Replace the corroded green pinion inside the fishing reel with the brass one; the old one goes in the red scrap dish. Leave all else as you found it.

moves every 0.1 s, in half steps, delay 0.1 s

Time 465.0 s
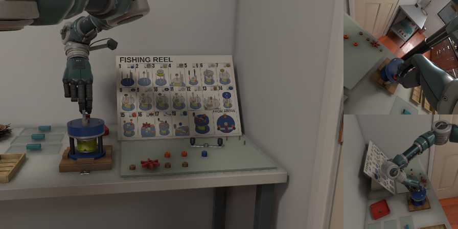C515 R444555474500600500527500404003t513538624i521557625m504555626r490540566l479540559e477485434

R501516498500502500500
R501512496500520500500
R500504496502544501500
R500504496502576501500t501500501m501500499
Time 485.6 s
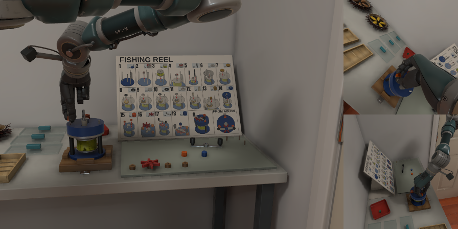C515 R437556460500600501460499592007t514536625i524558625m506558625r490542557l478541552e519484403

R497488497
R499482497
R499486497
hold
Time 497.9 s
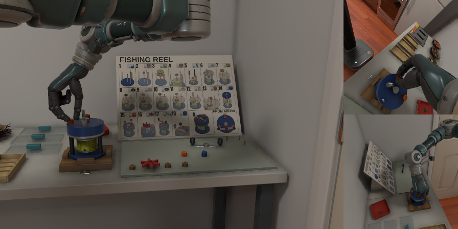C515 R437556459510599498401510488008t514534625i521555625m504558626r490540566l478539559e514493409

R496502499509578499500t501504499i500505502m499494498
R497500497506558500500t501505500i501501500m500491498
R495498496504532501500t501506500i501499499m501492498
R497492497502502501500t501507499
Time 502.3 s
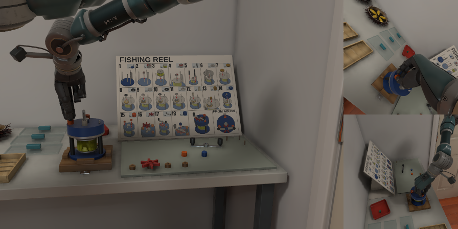C515 R436556459509600499469503595005t514537624i521560626m504554624r490540566l478539559e512477411

R499508497510608497500m498507504e425516569
R498508499510622497500m498509505e407518577
R500508500512626498500m500510505e400512572
R501508498512628498500m501511505e397514562
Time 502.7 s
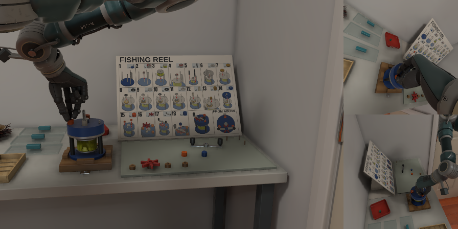C515 R436556459509600499540497591005t514537624i521560626m503555625r490540566l478539559e496480424

R501510496512628496500m502511505e395492552
R503510497512628496500m502510505e400472539
R503508499512626496500m501508505e411474529
R503508497512626498500m499507505e434488519
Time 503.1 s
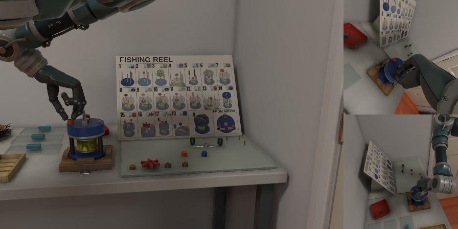C515 R436556459510600499596491527006t514537624i521560626m505557625r490540566l478539559e476476433

R503510497513628501500m497506504e461506512
R501510496513628501500m496504503e482520508
R500512494513628501500m496503503
R499512493513626499500
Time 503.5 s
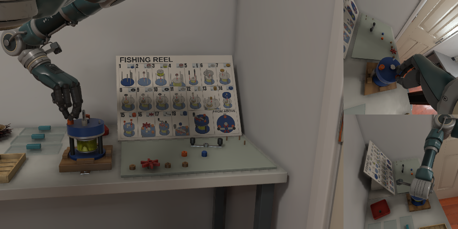C515 R437556460510600499581492443006t514537624i521560626m503556626r490540566l478539559e472477434

R499512493513626499500m499504503
R495512496513626501500m501507503
R497512497513628501500m503510504
R499512497513628499500m503513505
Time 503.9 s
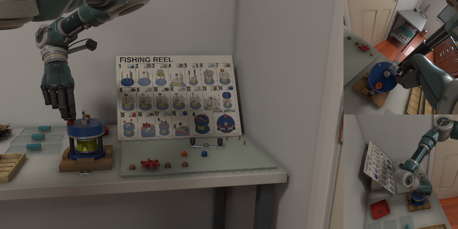C515 R437556459509600499508498400005t514537624i521560626m504553624r490540566l478539559e482482432

R500512496513628499500m504514505
R500512496513628499500m502515506
R500510494513628499500m499513506
R500510494512628498500m496511505
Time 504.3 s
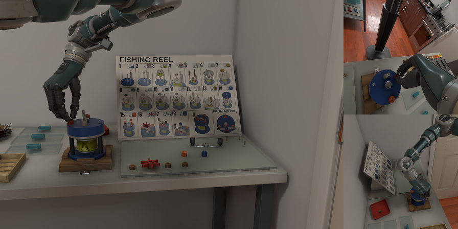C515 R437556459510600499428506431006t514537624i521560626m507556624r490540566l478539559e501481421

R498512495512624498500m496508505e576484434
R497510497511608500500m496506505e557478443
R497510497509590499500m496505504e539472456
R499510497506578500500m497506505
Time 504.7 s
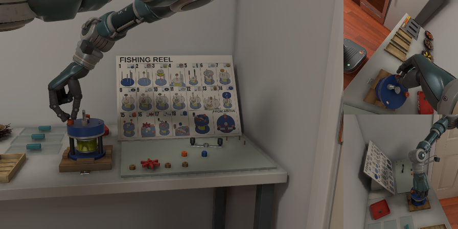C515 R436556458510600499401510503005t514537624i521560626m503553624r490540566l478539559e513477410

R501510498504558500500m499509505
R501508498502534501500m502512506e509494489
R501502496500504500500m503515507e509514493
R501490496496480499500m504517507e508520497
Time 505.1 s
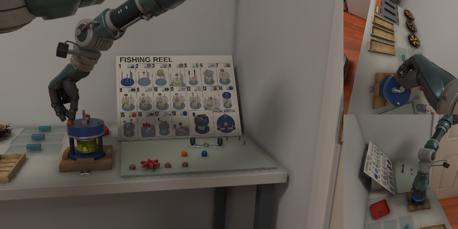C515 R436556459509600499407509536004t514537624i521560626m503553624r490540566l478539559e514474407

R501488496494450498500m504518506e496530511
R497494497492424499500m501514504
R497498497490408503500m498493497
R498498499488394502500m497487496
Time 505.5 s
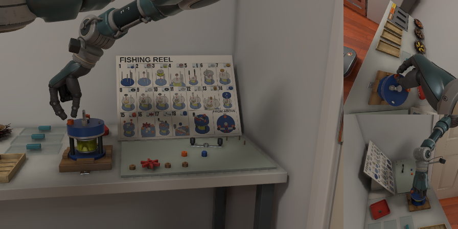C515 R437554459511599499401511507013t514537624i521560626m508570630r490540566l478539559e513479409

R500498500488380502500m498488496
R498498499488372502500
R498498499488372502500e401508568
R498498499487372501500
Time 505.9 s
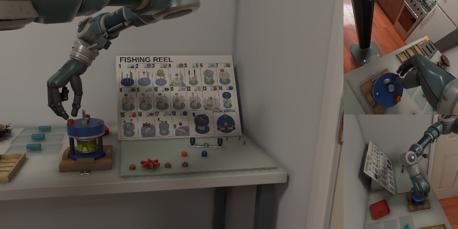C515 R437554459509600499434505425007t514537624i521560626m504557626r490540566l478539559e495483425

R500498500487372499500
R500498500487372499500
R499498502490372498500e419480530
R499498502490372498500e432464520
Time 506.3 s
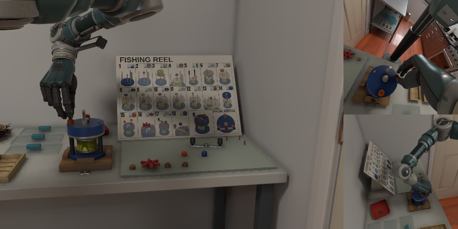C515 R436554459508600498517496402006t514537624i521560626m504556626r490540566l478539559e479482433

R499498502490372498500
R500498500489372500500e470470505
R500498500489372500500
R498498499487372501500
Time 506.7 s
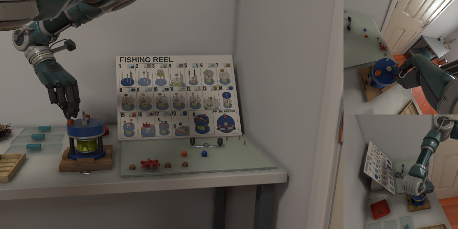C515 R436554459509600499587492452006t514537624i521560626m504556626r490540566l478539559e472475434

R497500497487372501500e520466489
R497500497487374501500
R498498495487374501500e560476475
R498500495487374501500
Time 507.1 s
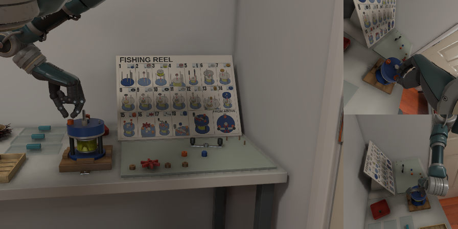C515 R436554459509600498592492539006t514537624i521560626m504556626r490540566l478539559e480469430

R500500496488372502500e606504452
R500498496488372504500e623518435
R504496495488374504500
R506496496488382502500
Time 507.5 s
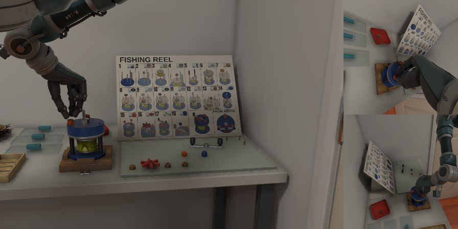C515 R436554459510600498527500596006t514537624i521560626m504556626r490540566l478539559e502470418

R504494500490390503500
R502496501494420504500
R501496503499460504500
hold
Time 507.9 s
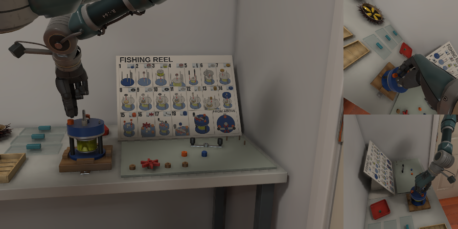C515 R438553459510600499461505592006t514537624i521560626m504556626r490540566l478539559e513471408

hold
hold
hold
hold
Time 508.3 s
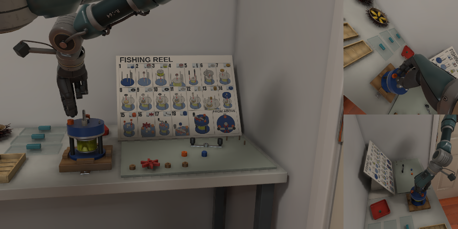C515 R438553459509600499460505592006t514537624i521560626m504556626r490540566l478539559e514471407

hold
R493506497
R488514493
R490518494e497518507
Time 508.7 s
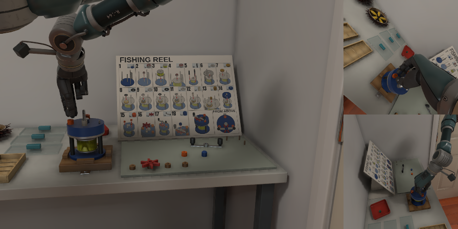C515 R437555459509600499460505592006t514537624i521560626m504556626r490540566l478539559e513471408

R493516495500502500500e503526503
R496510499502520501500m500499499e499534508
R499504497504546500500e488530519
R498504499507580499500
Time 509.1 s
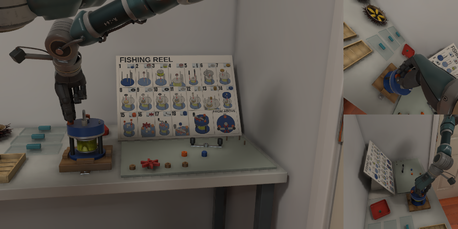C515 R436556459509600499474503596007t514536624i521560626m504556625r490540566l478539559e512477411

R498504499510608497500t501502501m499498500
R496504500512622496500
R497502501512626496500t502504500e395508574
R497502501512628496500t503506499m500498500
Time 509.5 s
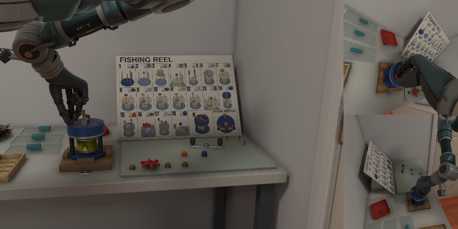C515 R436557459509600498540498591008t514535626i521560626m503556626r490540566l478539559e501479421

R500500500512628496500e396494551
R501500498512626496500t502503497m502500499e403474538
R502498501515626495500t501503496e409462528
R503498499515628495500t501504495m502500498
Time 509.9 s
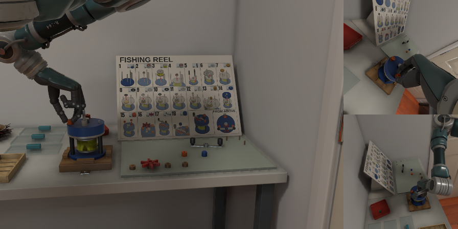C515 R436557459509600498598491516009t515535624i521560626m505558626r490540566l478539559e476476433

R501500496514628497500t501505496m500497497e459502511
R502504494513628501500t500502500m499494497e480512507
R499506497514628502500t499498503m498492498
R498508495514626502500m498490498
